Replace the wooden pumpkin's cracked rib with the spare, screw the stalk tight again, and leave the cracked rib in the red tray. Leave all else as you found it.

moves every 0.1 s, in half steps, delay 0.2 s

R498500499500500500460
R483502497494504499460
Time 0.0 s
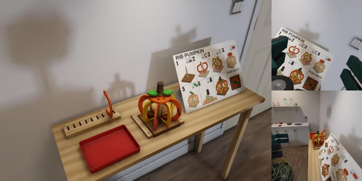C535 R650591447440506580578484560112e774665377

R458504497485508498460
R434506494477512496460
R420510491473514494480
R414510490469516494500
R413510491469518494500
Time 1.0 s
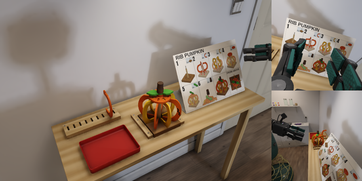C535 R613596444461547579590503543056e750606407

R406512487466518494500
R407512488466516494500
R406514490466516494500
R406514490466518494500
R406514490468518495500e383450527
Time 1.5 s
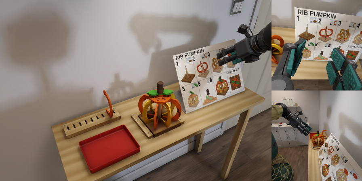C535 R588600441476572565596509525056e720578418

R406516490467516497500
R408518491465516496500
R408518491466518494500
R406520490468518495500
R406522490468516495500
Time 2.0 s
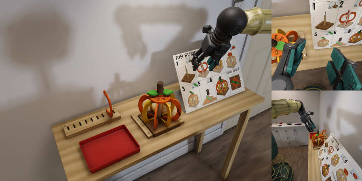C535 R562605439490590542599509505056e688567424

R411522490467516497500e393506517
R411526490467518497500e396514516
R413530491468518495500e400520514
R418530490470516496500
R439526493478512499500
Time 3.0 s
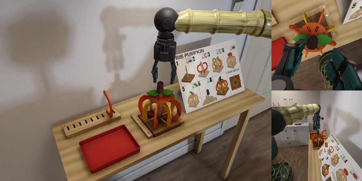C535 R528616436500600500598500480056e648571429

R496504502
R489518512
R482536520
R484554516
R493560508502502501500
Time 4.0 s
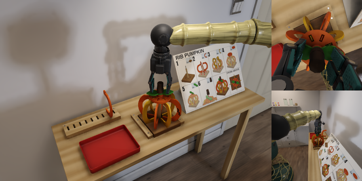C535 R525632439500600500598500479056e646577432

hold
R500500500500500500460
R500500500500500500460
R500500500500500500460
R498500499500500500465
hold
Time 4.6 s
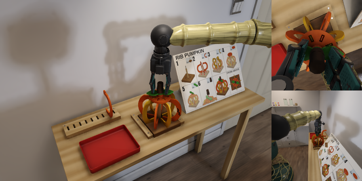C535 R525632439500600500598500479027e646577432

R498500499500472500500
R498500499500430500500e499526513
R500500500500404500500
R501500498500396500500
R501500498500396500500
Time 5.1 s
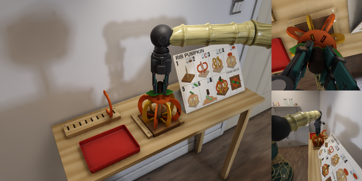C535 R525632439500600500599500513026e645581434

R500500500500396500500e499532513
R500500500500396500500
R500500500498398499500
R500500500498398499500
R500500500500396500500
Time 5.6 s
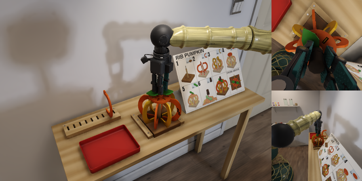C535 R525632439500600501544500590026e645588437

R500500500499396502500e498530511
R500500500497398501500
R500500500498396499500
R498500499500396500500
R498500499500396500500e495526509
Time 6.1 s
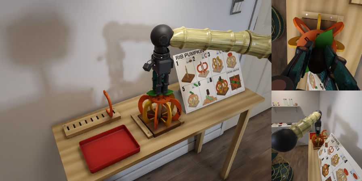C535 R525632439500600500451500587026e644595440

R500500500498396499500
R500500500498398499500
R498500499500398500500
R498500499500396500500
R498500499498396499500e493522505
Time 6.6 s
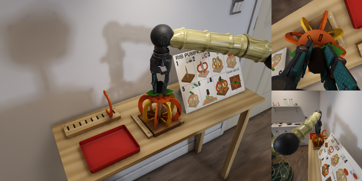C535 R525631439500600500400500508026e643600441

R498500499498396499500
R498500499500396500500
R498500499500398500500
R498500499500398500500e494520503
R498500499500424500500
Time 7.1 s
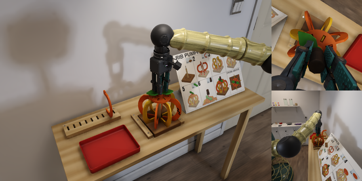C535 R525631439500600500438500422026e642605442

R498500499500466500500
R498500499500492500500
hold
R497500501500500500515
hold
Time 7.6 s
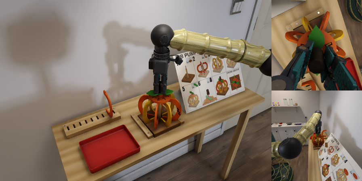C535 R525631439500600500478500403026e641607443

hold
R499498497
hold
R500498500500528500500
R500500500500568500500
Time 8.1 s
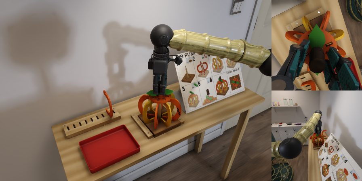C535 R525631439500600500478500403041e641607443

R500500500500592500500e504488498
R501500498501598498500
R500500500501602498500
R498498499500604500500e502484497
R498498499500604500500
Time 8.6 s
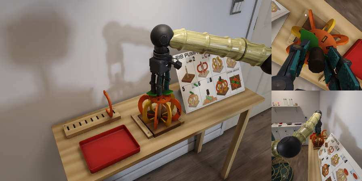C535 R525632439500600500420501441041e642603442

R500500500500604500500
R501500498502604501500e506484497
R501498498502604501500
R500500500500606500500
R500500500500606500500
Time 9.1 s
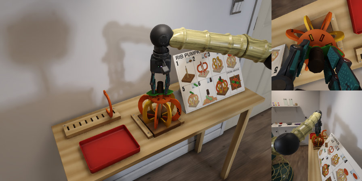C535 R525631439500600501406500534041e643598441

R498498499500604500500e501482494
R500498500500604500500
R500500500500606500500
R501498498500606500500
R499498497500604500500e504480493
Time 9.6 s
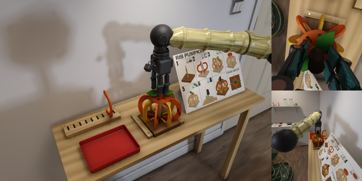C535 R525632439500600500478500598041e644592439

R500498500502604501500
R500500500500604500500
R501498498500604500500
R498500499501606498500e502476489
R500498500501606498500
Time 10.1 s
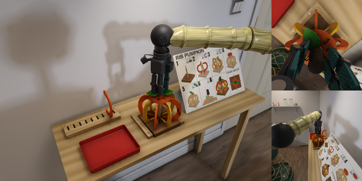C535 R525631439500600500570500572041e645585436

R500500500500604500500
R500498500500604500500
R500498500500606500500e501474487
R498498499500606500500
R500500500501604498500
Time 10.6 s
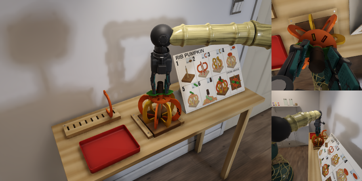C535 R525631439500600500598500481041e646577432

R501498498501604498500
R501498498502584501500e501476487
R500498500502544501500
hold
hold
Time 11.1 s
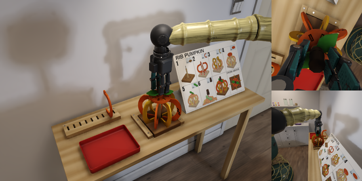C535 R525631439500600500548501412041e645570428

hold
R500500500
R500500500500500500460
hold
hold
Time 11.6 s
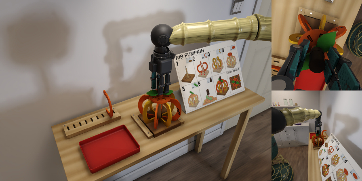C535 R525631439500600500547500412041e645570428

hold
R500500500500494500500
R500500500500460500500
R500500500500420500500
R500500500500400500500
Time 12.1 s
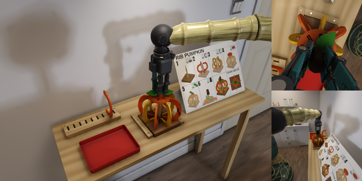C535 R525631439500600501552501414026e645571429

R500500500498396499500
R500500500498396499500e500538521
R498502499500394500500
R498502499498394499500
R498502499498396499500
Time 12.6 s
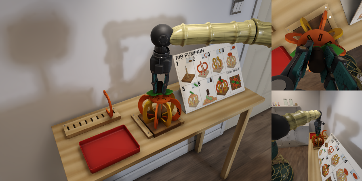C535 R525631439500600501600500491026e646580434

R498502499498396499500
R500502500499394502500e497534514
R500502500499396502500
R498502499498396499500
R498502499498396499500
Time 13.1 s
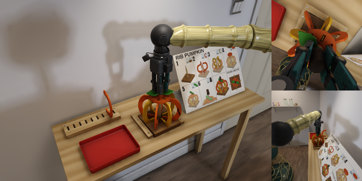C535 R525631439500600501562500579026e645587437

R498500499497394501500e496530511
R498500499497394501500
R498502499497396501500
R498502499497396501500
R498502499498394499500e495528509
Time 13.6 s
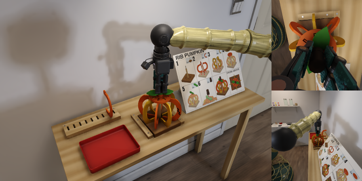C535 R525631439500600501468499595026e644594439

R498502499498394499500
R498502499498396499500
R498502499498396499500
R498502499498394499500
R498502499498394499500e493524505
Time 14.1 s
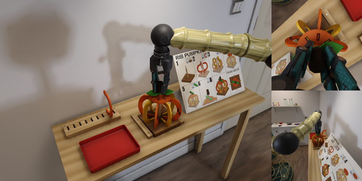C535 R525631439500600501403499525026e643599441

R498500499500396500500
R498500499500396500500
R498500499500400500500
R498500499500434500500
Re496510502
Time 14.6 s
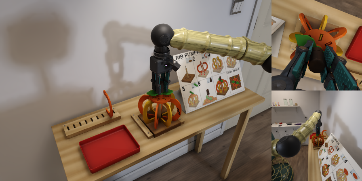C535 R525631439500600500426500433026e642604442

R498502499500496500500
hold
R498502499500500500515
hold
hold
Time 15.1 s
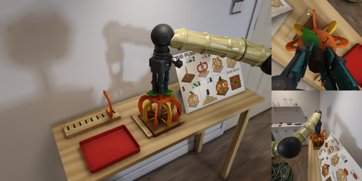C535 R525631439500600500441500420026e642605442

R500498500
R500498500500506500500
R500500500500540500500
R500500500501580498500
R501498498501600498500
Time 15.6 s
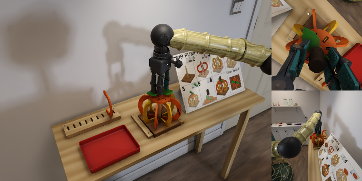C535 R525631439500600500436500423041e642605442

R499498497500604500500e502486497
R500500500500606500500
R499500502500606500500
R500498500502604501500
R499498497502604501500e505484496
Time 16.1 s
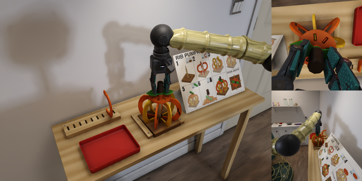C535 R525632439501600500400501507041e643600441

R501498498500604500500
R500500500500604500500
R500498500500606500500
R498498499500606500500e503484495
R500498500500604500500
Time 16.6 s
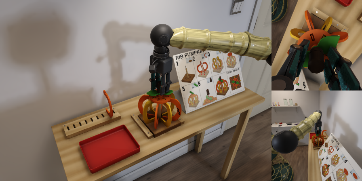C535 R525631439500600500451500587041e644594439

R500502500500604500500
R501498498502604501500
R499498497503604499500
R498498499500606500500e501478491
R500500500500606500500
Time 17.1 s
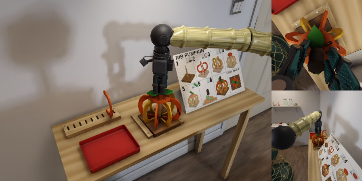C535 R525631439500600501546500589041e645587437

R502500501500604500500
R501498498500604500500
R498498499500604500500e503474488
R500498500500604500500
R500500500501604498500
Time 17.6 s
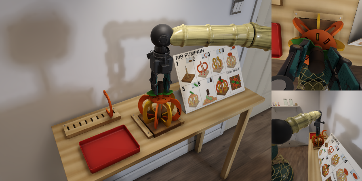C535 R525631439500600500600500510041e646580434

R499498497501606498500e500470484
R498498499500606500500
R500500500500600500500
R502500501500564500500
R498498499502524501500
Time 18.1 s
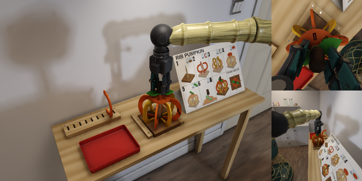C535 R525631439500600500563500422041e645571429

hold
hold
R501498498500498500460
hold
R500500500
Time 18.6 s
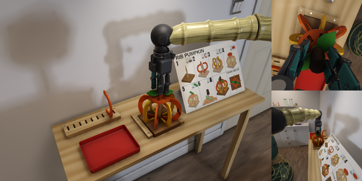C535 R525631439500600500547500411041e645570428

hold
R500500500500496500500
R500500500500460500500
R500500500500420500500e501532519
R500500500500400500500
